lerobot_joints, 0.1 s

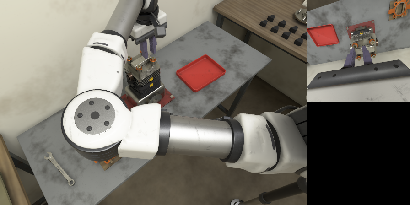R joints -55 99 81 108 79 95 126, 709 0 1002, 0 0 -100, 0 100 0, 22. Torso joints 646. Base. Camera 305 287 1458, 45 -32 -84, -63 -77 -4
{"j1.pos": -55.2, "j2.pos": 98.6, "j3.pos": 81.4, "j4.pos": 108.4, "j5.pos": 79.2, "j6.pos": 95.0, "j7.pos": 125.7, "grip.pos": 20, "t1.pos": 646.2, "forward.pos": 0.0, "left.pos": 0.0, "turn_left.pos": 0.0}

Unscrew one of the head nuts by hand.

{"j1.pos": -55.0, "j2.pos": 98.2, "j3.pos": 81.9, "j4.pos": 109.1, "j5.pos": 79.7, "j6.pos": 94.5, "j7.pos": 124.9, "grip.pos": 20, "t1.pos": 646.2, "forward.pos": 0.0, "left.pos": 0.2, "turn_left.pos": 0.0}
